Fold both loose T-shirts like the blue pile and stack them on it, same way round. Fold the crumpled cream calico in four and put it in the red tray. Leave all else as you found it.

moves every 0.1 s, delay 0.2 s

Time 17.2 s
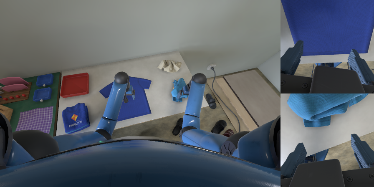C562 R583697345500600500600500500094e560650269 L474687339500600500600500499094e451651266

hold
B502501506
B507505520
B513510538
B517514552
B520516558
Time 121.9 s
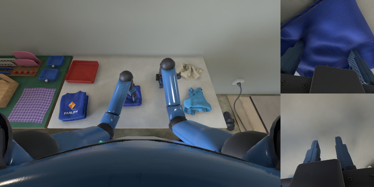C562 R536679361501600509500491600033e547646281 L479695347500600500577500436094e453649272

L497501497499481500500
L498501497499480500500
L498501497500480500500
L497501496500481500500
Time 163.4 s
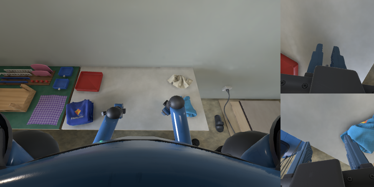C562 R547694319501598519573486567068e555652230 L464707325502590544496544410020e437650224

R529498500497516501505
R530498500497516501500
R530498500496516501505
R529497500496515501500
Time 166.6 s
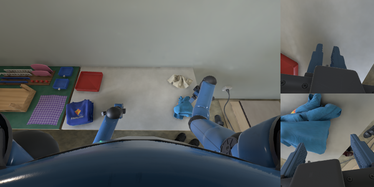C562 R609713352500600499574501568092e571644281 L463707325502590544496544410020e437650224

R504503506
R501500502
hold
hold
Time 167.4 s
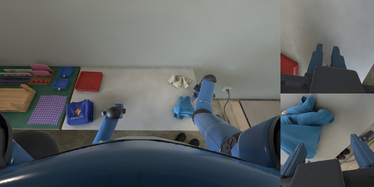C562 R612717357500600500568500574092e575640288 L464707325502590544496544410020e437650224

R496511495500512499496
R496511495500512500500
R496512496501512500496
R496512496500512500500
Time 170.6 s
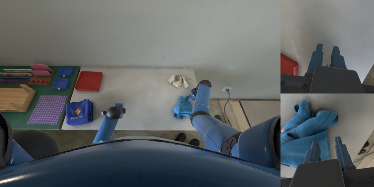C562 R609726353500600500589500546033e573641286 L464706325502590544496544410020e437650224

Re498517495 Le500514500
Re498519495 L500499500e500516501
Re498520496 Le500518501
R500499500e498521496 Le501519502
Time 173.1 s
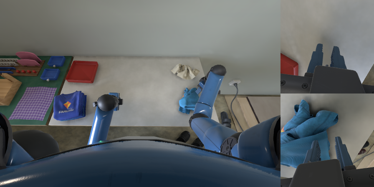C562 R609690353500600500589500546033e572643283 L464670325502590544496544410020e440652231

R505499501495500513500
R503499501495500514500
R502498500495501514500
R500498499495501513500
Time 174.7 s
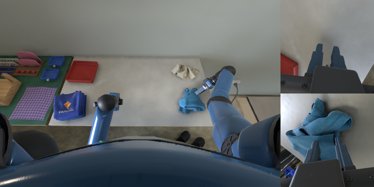C562 R606694351451585481575552540033e590626299 L464670325502590544496544410020e440652231

hold
R500501499500500500492
R499502499500500500484
hold
hold
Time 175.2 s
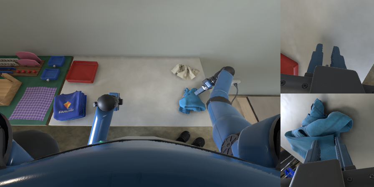C562 R605695351451585481575552540033e590627299 L464670325502590544496544410020e440652231

hold
hold
hold
hold
hold
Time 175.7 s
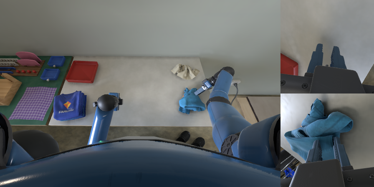C562 R605695351451585481575552540020e589627298 L464670325502590544496544410020e440652231

R500500500500500500492
hold
hold
hold
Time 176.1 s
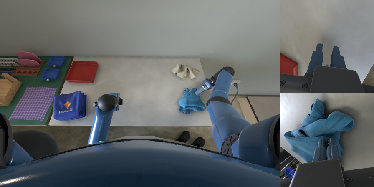C562 R605695351451585481575552540007e589627299 L464670325502590544496544410020e440652231

R500500500500500500495
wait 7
R500498499 L500498500
R500493499e500495499 L500494500e500494500
R500487500e500486500 L500487500e500487499
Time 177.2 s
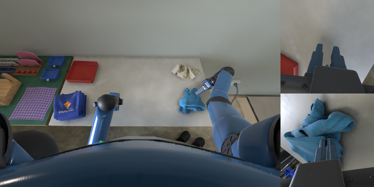C562 R605695351451585481575552540002e590627299 L464670325502590544496544410020e440652231

R500481501e501480501 L500481499e500481500
R499477500e500481499 L500477499e500480501
R500473499e499481498 L500474500e501480503
R500476499e500480499 L500476500e501480502
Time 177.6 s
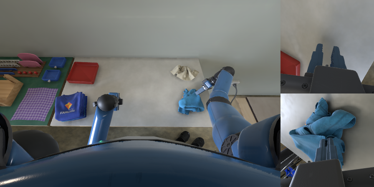C562 R605695351451585481575552540002e589627298 L464669325502590544496544410020e440652232

R500479500e501479501 L500479500e500480500
R500480500e500479501 L500480500e500480500
R500480500e500479500 L500480500e500480500
R500480500e500480500 L500480500e500480500
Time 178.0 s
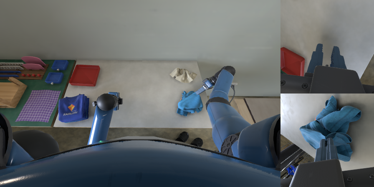C562 R605693351451585481575552540002e589627298 L464668325502590544496544410020e440652232

R500480500e500480500 L499481500e500480500
R500480500e500480500 L499481500e500480499
R500480500e500480500 L500481500e500480500
R500481500e500480500 L500481500e500480500
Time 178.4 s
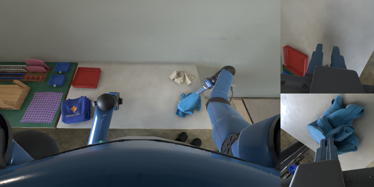C562 R605693351451585481575552540002e589627298 L463668325502590544496544410020e440652232

R500481500e500480500 L500480500e500480500
R500481499e500480500 L500481499e500480499
R500485499e501479501 L500485500e499480497
R499492500e501484501 L500492500e499485497
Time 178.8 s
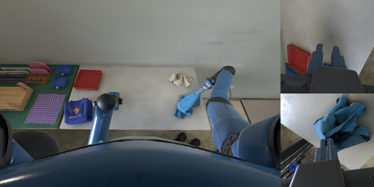C562 R605694351451585481575552540002e589626298 L463668325502590544496544410020e440651232

hold
hold
R500499500
hold
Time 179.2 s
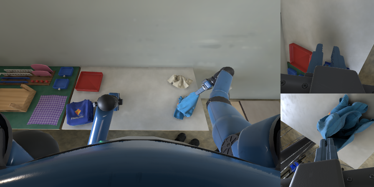C562 R605696351451585481575552540002e589627299 L463670325502590544496544410020e440652231

hold
hold
hold
hold
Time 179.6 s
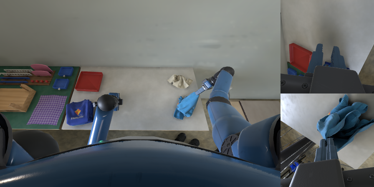C562 R605695351451585481575552540002e589627298 L463670325502590544496544410020e440652231

hold
hold
hold
hold
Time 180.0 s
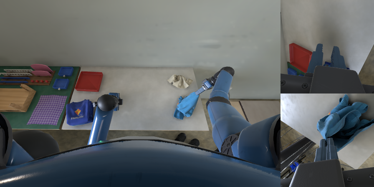C562 R605695351451585481575552540002e589627298 L463670325502590544496544410020e440652231

hold
hold
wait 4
R498493499502503500500 L499499501501501500500
R496486498504506499500 L497499502503502500500
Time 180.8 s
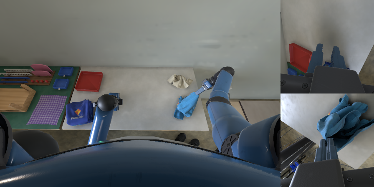C562 R605695351451585481575552540002e589627298 L463670325502590544496544410020e440652231

R494484497507507497500 L496499502503502499500
R493484497511507496500 L497499502503502499500
R494484497513507495500 L497499503504502499500
R494484497513508496500 L497500503504503499500
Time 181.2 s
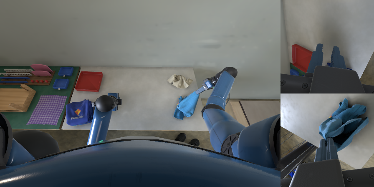C562 R603690351453588493580546538002e585634291 L462670326504588547494547412020e439652229

R491479497512510497500 L496500504504504499500
R489473498510512498500 L495500506505504499500
R487471498508513500500 L495500506506504499500
R486472499507513501500 L495500506506504499500
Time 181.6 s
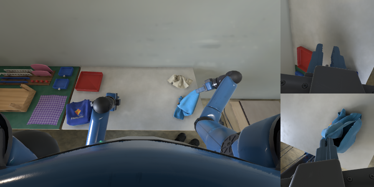C562 R600681349459590516588534534002e577644279 L461670328508585552491552415020e440651226

R486473500505514502500 L495499506506504498500
R485474502502514504500 L496499506506505498500
R484475503501513505500 L497500506506505498500
R483475504502514507500 L497501506506504498500
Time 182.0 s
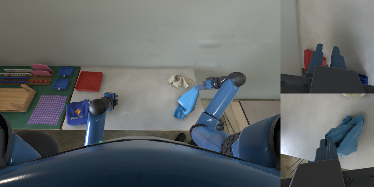C562 R594669349463587532593533517002e572648271 L459669331513580559487560421020e441650223

R483476504502514507500 L497501506505504498500
R482476503501514507500 L497501505505504498500
R480476503499514508500 L497501505505504498500
R480476504498515508500 L497501505505504498500
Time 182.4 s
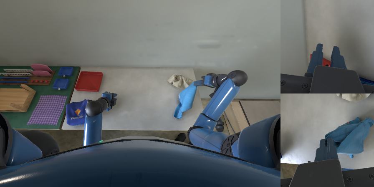C562 R586658351463583542591541499002e569649269 L457670334520574564483567428020e444649220

R480477504500515506500 L498501505505504498500
R479478504503514505500 L498502506505504498500
R479479504504514505500 L498502506505504498500
R479479504504515505500 L498501505506504498500
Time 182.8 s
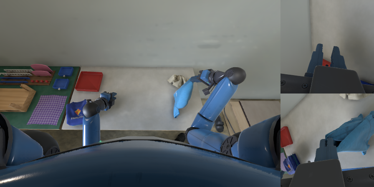C562 R577648352465579550584550479002e566649269 L456671336526569568481573434020e446649218

R479480504504515505500 L498501505505504498500
R478481503504514505500 L498501506505504498500
R478482503504514506500 L499501506505504498500
R478483504504514507500 L499502506505504498506
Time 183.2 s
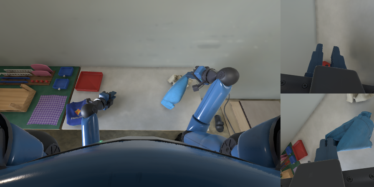C562 R568639354472574561573558464002e562651266 L456671339532562571479578441020e449649219

R478484504504513508500 L499502506505504498500
R478484503504512509500 L499501506505503498510
R477484503504511510500 L499501506505503498500
R477484503504511511500 L499501506505504498505
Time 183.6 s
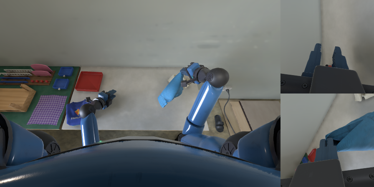C562 R558631356478567571558567454002e558652263 L455672341539555574479583449030e451649220

R476485504503511511500 L499502506505504498500
R476486504503511510500 L499502506505503498504
R476486504504512510500 L499502506505504498500
R475487503504512511500 L499502507505504498504
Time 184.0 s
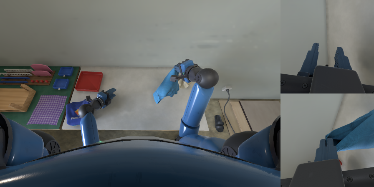C562 R548625358481560578538577449002e554652262 L455673344544548576479588457039e452650223

R475487503504512511500 L499502507505503498500
R475488504504511510500 L500502506505503499504
R475489504504511510500 L500502506505504499500
R476490504503511510500 L500502507505504498503
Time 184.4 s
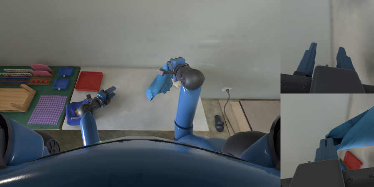C562 R537619359487553584516585449002e551652262 L455674347550541576479591465047e452651226

R480492503503509508500 L500501506504503498500
R486494502502506506500 L500501504502502499500
R493497500501503504500
hold
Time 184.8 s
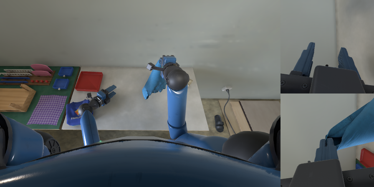C562 R527615361493548588497588452002e547651264 L455675350555535576480594472050e451652230

hold
hold
hold
hold
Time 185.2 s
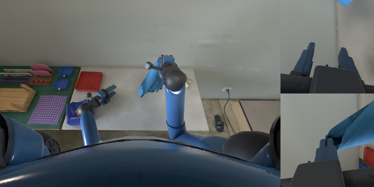C562 R526615361494547588494588453002e546651264 L455675350555535576480594472050e451652231

hold
hold
R500499500
hold
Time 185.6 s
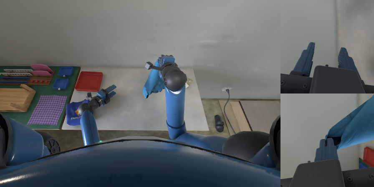C562 R526615361494547588494588452002e546651264 L455675350555535576480594472050e451652231

hold
hold
hold
hold
